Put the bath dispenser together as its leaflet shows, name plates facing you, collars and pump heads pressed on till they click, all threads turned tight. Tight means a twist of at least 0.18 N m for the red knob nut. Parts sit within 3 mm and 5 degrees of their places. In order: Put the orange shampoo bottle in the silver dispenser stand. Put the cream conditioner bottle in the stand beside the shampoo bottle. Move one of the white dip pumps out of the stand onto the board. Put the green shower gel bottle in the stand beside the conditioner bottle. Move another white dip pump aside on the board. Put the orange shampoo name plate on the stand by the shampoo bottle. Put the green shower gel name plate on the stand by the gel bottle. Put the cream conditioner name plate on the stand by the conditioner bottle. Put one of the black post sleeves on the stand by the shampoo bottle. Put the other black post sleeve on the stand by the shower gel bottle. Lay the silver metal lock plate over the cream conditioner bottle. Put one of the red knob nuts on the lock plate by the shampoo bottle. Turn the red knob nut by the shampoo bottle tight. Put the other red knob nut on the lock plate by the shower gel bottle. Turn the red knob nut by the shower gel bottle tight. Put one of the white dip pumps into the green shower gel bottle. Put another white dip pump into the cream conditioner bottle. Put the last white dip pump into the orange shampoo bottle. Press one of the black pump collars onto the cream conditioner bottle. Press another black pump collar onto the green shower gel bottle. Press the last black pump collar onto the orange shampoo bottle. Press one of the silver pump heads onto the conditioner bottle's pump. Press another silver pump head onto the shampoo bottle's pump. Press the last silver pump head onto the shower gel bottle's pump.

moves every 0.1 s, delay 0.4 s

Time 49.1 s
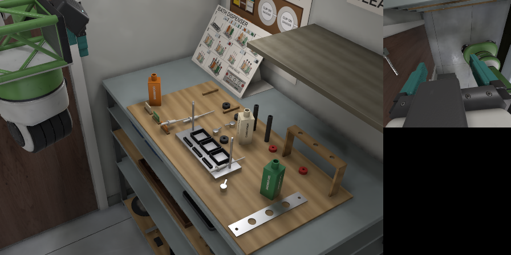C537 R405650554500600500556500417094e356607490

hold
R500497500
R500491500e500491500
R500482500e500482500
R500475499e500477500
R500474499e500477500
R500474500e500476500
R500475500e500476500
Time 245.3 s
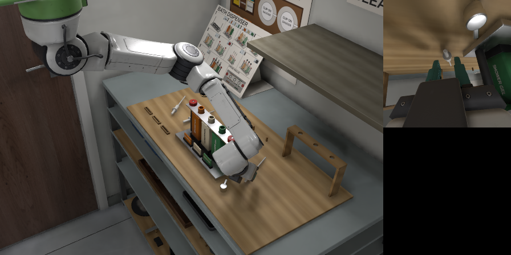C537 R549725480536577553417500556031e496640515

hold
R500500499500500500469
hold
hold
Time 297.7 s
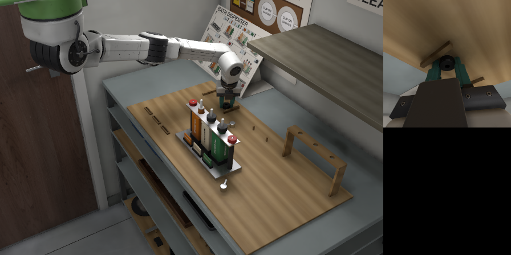C537 R539731589500597526400500498032e469642543

R499488499
R492481498500498500500e483487516
R481477495500494500500
R467474492500484500500
R456473489499474500500
R451473488499469500500
R450474487499468501500e461487517
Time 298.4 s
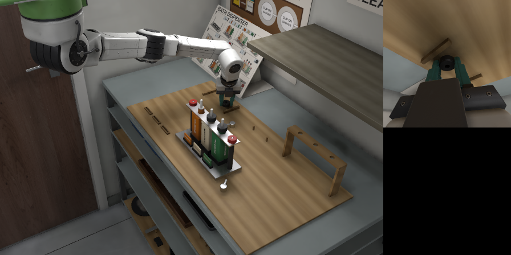C537 R538727588500597526400500497032e466640547

R451474485499467501500e462486514
R452473483499467501500
R458471477500467501500
R467468470500467501500
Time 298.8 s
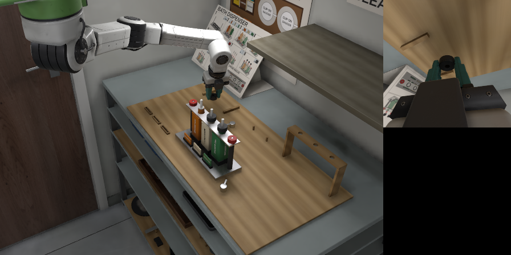C537 R521716584492597525406501466032e448634557

R483467462499467501500
R497469456499467500500e503494501
R509471452499468500500e516486501
R515473452499468501500e523479501
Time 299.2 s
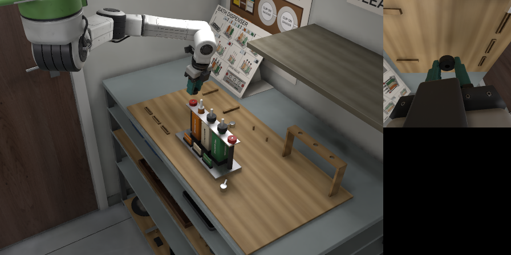C537 R502705577482597518431501427032e432630562

R519474452499467501500e526482499
R519475452500468500500e524482498
R518477455500472500500e522485497
R516483461499478500500e520492496
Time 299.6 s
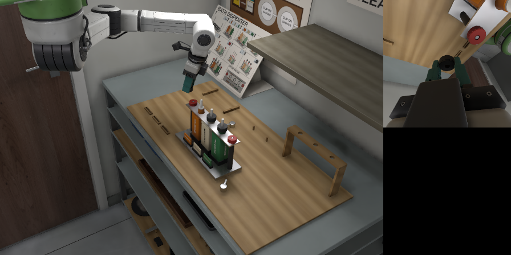C537 R499692560476597508471501404032e431626563

R513493472499486500500e516499496
R508502482
R503504491500498500500
hold
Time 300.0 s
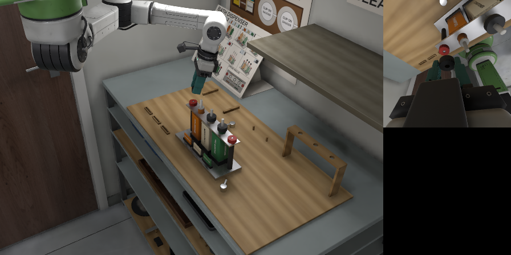C537 R506682540474597497515501401032e441618562

hold
hold
R500506500
R499512499
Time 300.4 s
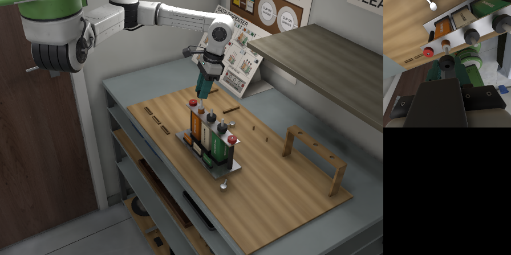C537 R510681532475597493528500404032e446619561

R499513499
R500511500
R500510500
R500511500500500499500
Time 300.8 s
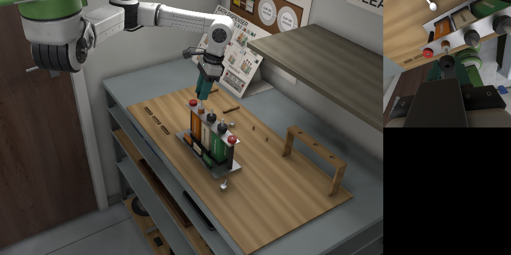C537 R510683532475597493528500404032e446619561

R499512500500500493500
R498513500500500489500
R498510500500500491500
R500506500500500495500
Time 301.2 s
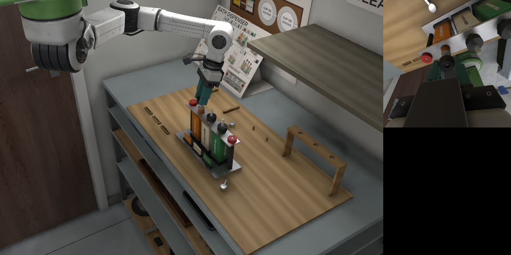C537 R510688532475597493528500404032e446623560

R501503500
R502501500
R502501500500500502500
R502501499500500503500
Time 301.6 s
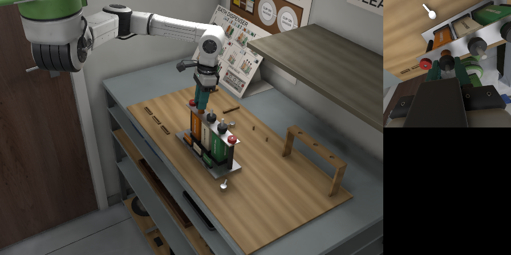C537 R509692532486599493528497404032e440627561

R500501499500500507500e516495497
R499501500500500510500
R500501500500500508500
hold
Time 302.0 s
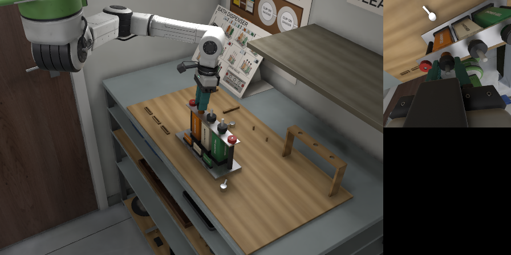C537 R510693532486599493528497404032e440627561

hold
R499504500
R499509500
R498510500
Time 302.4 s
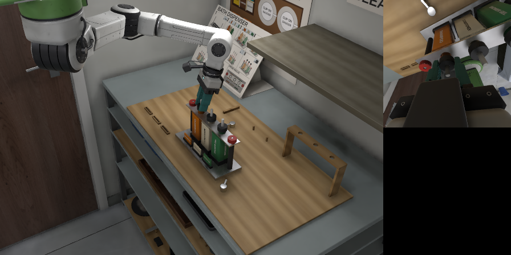C537 R510694532475597493528500404032e446626560

R498511500
hold
hold
R499504500
